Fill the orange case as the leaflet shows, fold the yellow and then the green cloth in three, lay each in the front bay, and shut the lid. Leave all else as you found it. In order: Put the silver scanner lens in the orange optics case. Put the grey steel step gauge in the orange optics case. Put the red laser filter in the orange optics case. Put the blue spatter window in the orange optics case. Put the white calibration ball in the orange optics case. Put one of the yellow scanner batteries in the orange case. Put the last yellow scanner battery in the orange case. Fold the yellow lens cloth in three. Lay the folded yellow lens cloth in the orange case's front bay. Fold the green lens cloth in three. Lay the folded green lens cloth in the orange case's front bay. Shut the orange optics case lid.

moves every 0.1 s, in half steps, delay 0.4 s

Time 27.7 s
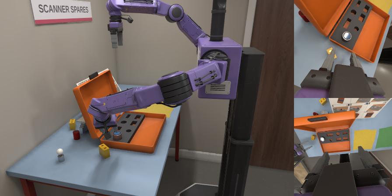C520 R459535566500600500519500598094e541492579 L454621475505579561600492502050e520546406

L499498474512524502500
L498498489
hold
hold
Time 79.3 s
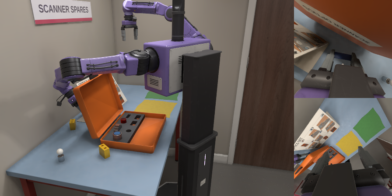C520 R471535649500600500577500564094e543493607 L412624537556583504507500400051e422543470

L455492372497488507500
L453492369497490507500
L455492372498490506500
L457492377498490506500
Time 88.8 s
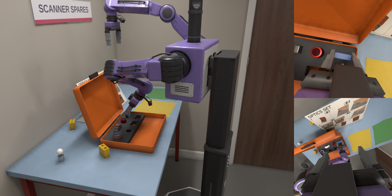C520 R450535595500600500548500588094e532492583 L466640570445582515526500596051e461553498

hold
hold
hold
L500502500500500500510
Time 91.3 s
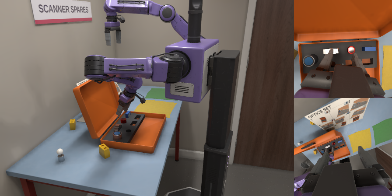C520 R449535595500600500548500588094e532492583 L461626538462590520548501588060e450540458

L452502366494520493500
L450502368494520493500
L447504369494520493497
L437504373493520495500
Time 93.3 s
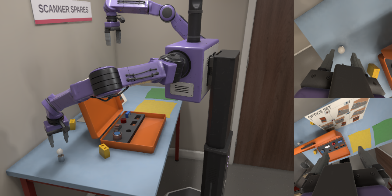C520 R449535595500600500548500588094e532492583 L393632468487597520582499557054e466542416

hold
L499518502
L499534502
L499550502
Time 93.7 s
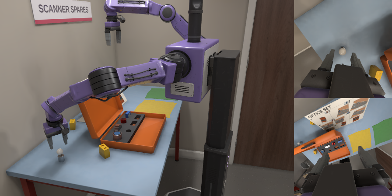C520 R450535595500600500548500588094e532492583 L393633468486597520582500557054e465543418

L499556502
L497554503
L497548503
L499532502
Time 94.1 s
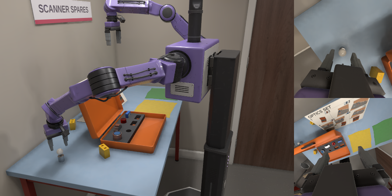C520 R450535595500600500548500588094e532492583 L393635468486597520582500557054e464543419

hold
hold
L500500500500502500486
hold
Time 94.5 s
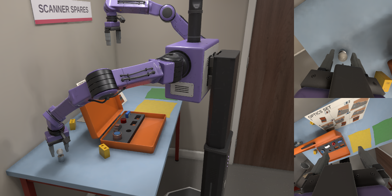C520 R449535595500600500548500588094e532492583 L392644469486597520582500557054e461546423

hold
L500500500500500500500
hold
L502500501500500500483
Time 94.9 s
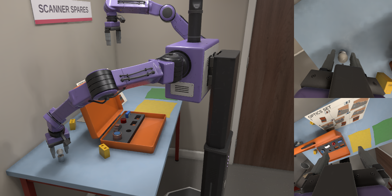C520 R450535595500600500548500588094e532492583 L392646468486597520582500557040e461547423

hold
hold
hold
L500500500
L500500500500500500490
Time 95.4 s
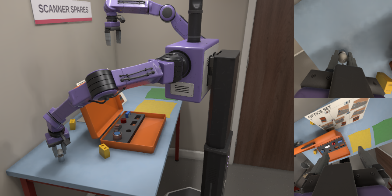C520 R450535595500600500548500588094e532492583 L392646469486597520582500557029e461547423

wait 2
L500472500
L500444500
L504406501
L516386502e534472451
L548392503500502500500
L582416503500506500500
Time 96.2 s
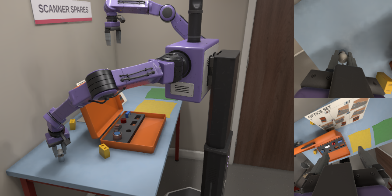C520 R449535595500600500548500588094e532492583 L392646468486597520582500557029e461547423

L611450506500510500500
L629476508501512498500
L636490513501512498500
L639496518501512498500
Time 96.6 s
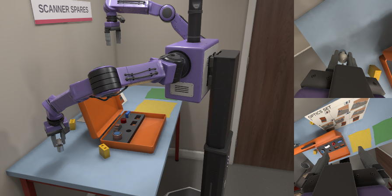C520 R449535595500600500548500588094e532492583 L393632469486597520582500557029e466542416

L639498529500512500500
L636500541500514500500
L628498557501512498500
L620498571501512498500
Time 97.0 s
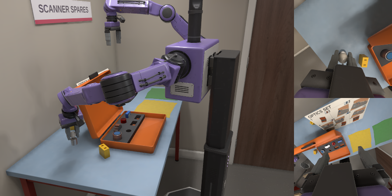C520 R449535595500600500548500588094e532492583 L414624470487597520585501552029e479544404

L608498588501510498500
L597500599500510500500
L587500608500510500500
L583498615501508498500
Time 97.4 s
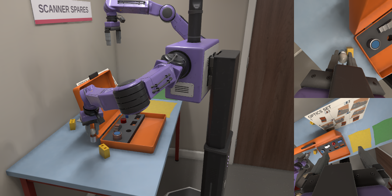C520 R450535595500600500548500588094e532492583 L435624476488597521589501546029e488549398

L580498616501508498500e396462604
L577500617503508499500
L576504615503510499500
L572510609503508499500
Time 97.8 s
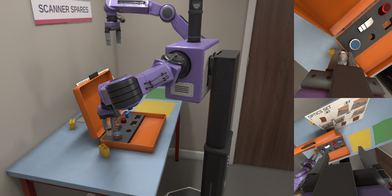C520 R450535595500600500548500588094e532492583 L451624492489597521591501541029e480545403

L557530586
L540550558502504501500e461518590
L520562531e478532554
L508560512e489538530
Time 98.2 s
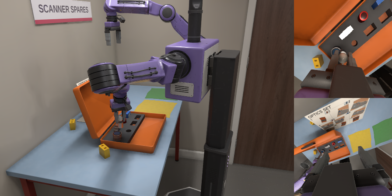C520 R449535595500600500548500588094e532492583 L463624511491597522593500537029e463539421

L501542503e494522515
L498522499500500500500e498512506
L500506500
hold
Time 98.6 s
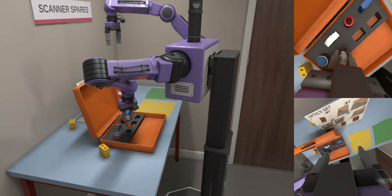C520 R450535595500600500548500588094e532492583 L471631522491597522594501534029e454540438

hold
hold
L500500500
L500504500
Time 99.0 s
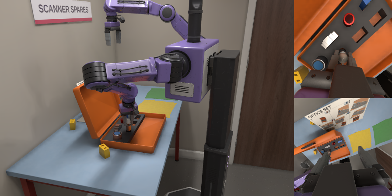C520 R449535595500600500548500588094e532492583 L471637523492597523594500534029e453543440

L500506500
L500510500
L500512500
L500512500
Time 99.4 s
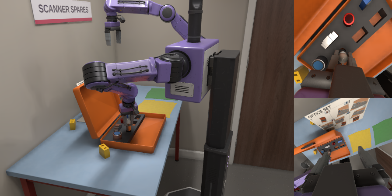C520 R449535595500600500548500588094e532492583 L471637523492597523594500534029e453543440

L500512500
L500512500
L503514499
L503514499
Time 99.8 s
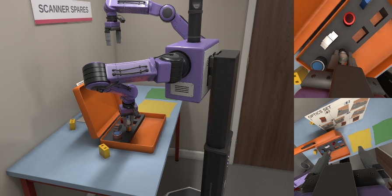C520 R450535595500600500548500588094e532492583 L471638523492597523594500534029e453544440

L500514500
L500512500
L500512500
L502512501
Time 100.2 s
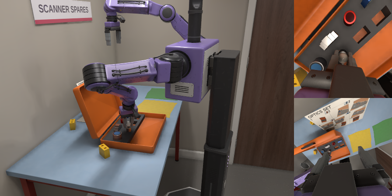C520 R449535595500600500548500588094e532492583 L471641523492597523594500534029e453545441

L500510500
L500506500
hold
hold
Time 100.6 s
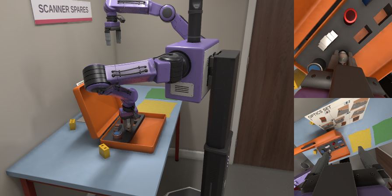C520 R449535595500600500548500588094e532492583 L471643523492597523594500534029e453546442

L500500500500500500510
L500500500500500500509
hold
hold
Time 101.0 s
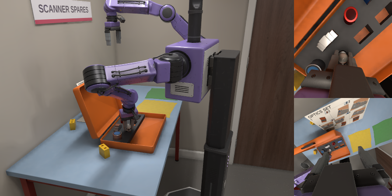C520 R450535595500600500548500588094e532492583 L471644523492597523594500534029e453547443

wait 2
L500496500
L500474500
L499446497500500500503
L488422481500496500500e515462448
L476412457500490500500e530460415
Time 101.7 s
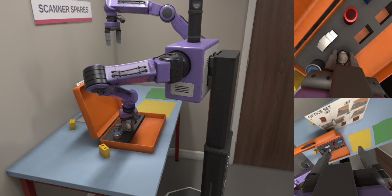C520 R450535595500600500548500588094e532492583 L471645523492597523594500534038e453547443

L457432426500482500500e548476384
L443462403500478500506e565496373
L434486387500474500500e583514367
L430498381498472499503e596524372
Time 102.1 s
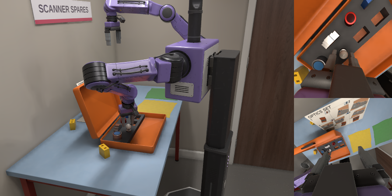C520 R449535595500600500548500588094e532492583 L470638522491597523594500534041e454543439

L428502379498472499500
L428502379498472499504
L430506379498472499500
L433512385498472499500
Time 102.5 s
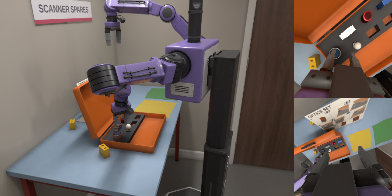C520 R450535595500600500548500588094e532492583 L461629506488597522589500546050e463541420

L449526410498478499500
L466538442
L483534472
L493520489
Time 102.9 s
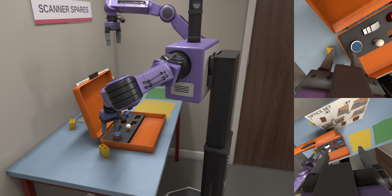C520 R450535595500600500548500588094e532492583 L449629486486597520581500559054e481547402

hold
hold
hold
hold
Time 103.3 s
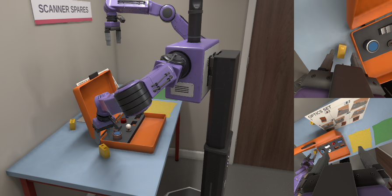C520 R450535595500600500548500588094e532492583 L444634477485597518576500565054e488549398

L500518500
L497534501
L497550501
L498556499
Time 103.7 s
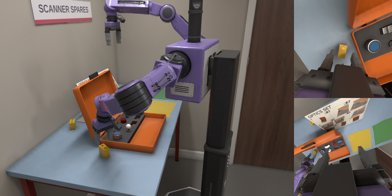C520 R450535595500600500548500588094e532492583 L444635476484597518576500565054e489549398

L500554500502502501500
L501546498
L500530500
hold
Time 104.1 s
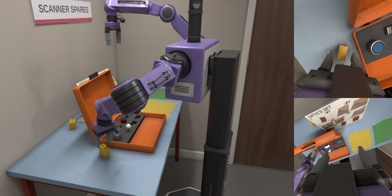C520 R450535595500600500548500588094e532492583 L444640477484597518576500565054e486549399

hold
L500500500500500500486
L500500500
hold
